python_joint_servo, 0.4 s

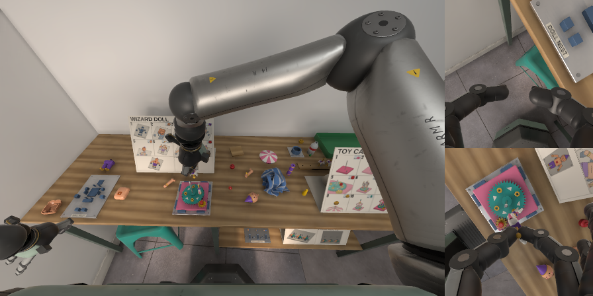R joints 117 0 -105 103 -64 11 -140, 461 113 233, 18 14 -97, 89 -44 10, 0, tips 0 -10 144, 23 78 145, 0 6 147, -23 77 145. L joints 103 122 -119 127 -62 -39 -129, 274 599 71, 26 36 -89, 82 -58 1, 20, tips 0 20 129, 23 -103 129, 0 -18 130, -23 -103 129. Torso joints 749. Base. Head 0 46. Camera 133 4 676, 69 0 -72, 0 -100 0
right.servo_j([2.038, 0.005, -1.838, 1.799, -1.110, 0.186, -2.435])
right.gripper.move(0.000)
right.move_thumb(0.000, -0.010, 0.144)
right.move_index(0.023, 0.078, 0.145)
right.move_middle(0.000, 0.006, 0.147)
right.move_ring(-0.023, 0.077, 0.145)
left.servo_j([1.793, 2.137, -2.084, 2.220, -1.077, -0.675, -2.246])
left.gripper.move(0.020)
left.move_thumb(0.000, 0.020, 0.129)
left.move_index(0.023, -0.103, 0.129)
left.move_middle(0.000, -0.018, 0.130)
left.move_ring(-0.023, -0.103, 0.129)
torso.move(0.749)
base.move(0.000, 0.000, 0.000)
head.move(0.000, 0.802)

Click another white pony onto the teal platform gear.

right.servo_j([1.922, -0.092, -1.907, 1.805, -1.045, 0.047, -2.420])
right.move_thumb(0.000, 0.000, 0.140)
right.move_middle(0.000, -0.010, 0.139)
left.servo_j([1.793, 2.136, -2.084, 2.220, -1.079, -0.676, -2.243])
left.gripper.move(0.021)
left.move_thumb(0.000, 0.021, 0.129)
left.move_index(0.023, -0.102, 0.130)
